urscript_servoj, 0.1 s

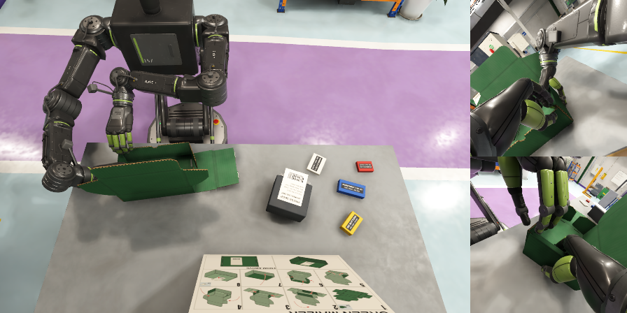R joints 80 17 -60 43 105 -103 -72, 544 -112 822, -20 0 -98, -26 97 5, 3, tips 16 38 124, 20 57 125, 5 55 123, -12 53 121, -27 54 110. L joints 97 2 -92 108 35 -98 99, 472 -108 893, 42 -3 -91, -91 7 -42, 21, tips 15 -29 124, 21 -65 125, 4 -65 125, -13 -65 122, -27 -68 110. Torso joints 249. Base. Camera 922 244 1657, -46 3 -89, 5 100 2
servoj([1.3949, 0.2937, -1.0527, 0.7443, 1.8402, -1.7942, -1.2509]) # right
rq_move(246) # right
set_thumb([0.016, 0.038, 0.124]) # right
set_index([0.020, 0.057, 0.125]) # right
set_middle([0.005, 0.055, 0.123]) # right
set_ring([-0.012, 0.053, 0.121]) # right
set_little([-0.027, 0.054, 0.110]) # right
servoj([1.6884, 0.0295, -1.6019, 1.8826, 0.6129, -1.7156, 1.7236]) # left
rq_move(200) # left
set_thumb([0.015, -0.029, 0.124]) # left
set_index([0.021, -0.065, 0.125]) # left
set_middle([0.004, -0.065, 0.125]) # left
set_ring([-0.013, -0.065, 0.122]) # left
set_little([-0.027, -0.068, 0.110]) # left
set_torso([0.249])
set_base([0.000, 0.000, 0.0000])

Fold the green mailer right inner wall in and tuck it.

servoj([1.3950, 0.2937, -1.0527, 0.7441, 1.8395, -1.7929, -1.2516]) # right
rq_move(255) # right
set_thumb([0.017, 0.063, 0.113]) # right
set_index([0.020, 0.044, 0.120]) # right
set_middle([0.005, 0.047, 0.119]) # right
set_ring([-0.012, 0.050, 0.120]) # right
set_little([-0.028, 0.054, 0.110]) # right
servoj([1.6859, 0.0335, -1.6044, 1.8779, 0.6094, -1.7068, 1.7191]) # left
set_little([-0.027, -0.067, 0.110]) # left
set_base([0.000, 0.000, -0.0001])
